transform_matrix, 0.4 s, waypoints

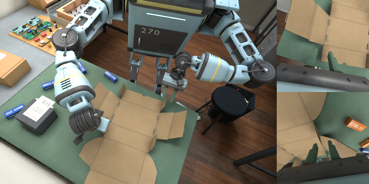R 542 -210 97, -43 10 -90, -23 -97 1, 32. L 369 86 97, 42 -10 -90, -24 -97 0, 32. Base. Camera 839 -95 777, -58 4 -82, -10 99 12
right matrix: 0.872 -0.234 -0.429 0.542 -0.213 -0.972 0.097 -0.210 -0.440 0.006 -0.898 0.097; gripper: 0.032
left matrix: 0.874 -0.236 0.424 0.369 -0.213 -0.972 -0.101 0.086 0.436 -0.002 -0.900 0.097; gripper: 0.032
base: 0.000 0.000 0.000

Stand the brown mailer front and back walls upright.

right matrix: 0.802 -0.215 -0.557 0.546 -0.181 -0.977 0.116 -0.205 -0.569 0.008 -0.822 0.056
left matrix: 0.806 -0.216 0.551 0.369 -0.180 -0.976 -0.120 0.086 0.563 -0.002 -0.826 0.057
